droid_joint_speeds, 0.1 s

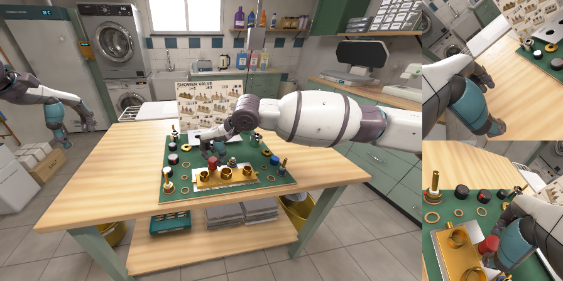R joints 120 52 -91 114 73 -56 27, 714 -104 79, 0 -2 -100, 76 65 -1, 25, tips 21 26 153, 22 89 155, 9 54 91. L joints 97 61 -41 113 68 -89 32, 721 318 236, 1 -1 -100, -98 18 -1, 75, tips 21 -11 154, 30 -105 155, 6 -106 154. Torso joints 393. Base. Head -10 33. Camera 237 -16 484, 83 -14 -54, -17 -99 0

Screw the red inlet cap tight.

[-0.01, -0.06, 0.02, -0.38, 1.23, 0.12, -2.05, 0.79, 0.000, 0.000, 0.000, 0.000, 0.000, 0.000, 0.000, 0.000, 0.000, 0.00, 0.00, 0.00, 0.00, 0.00, 0.00, 0.00, 0.37, 0.000, 0.000, 0.000, 0.000, 0.000, 0.000, 0.000, 0.000, 0.000, 0.000, 0.000, 0.000, 0.00, 0.00, 0.00]
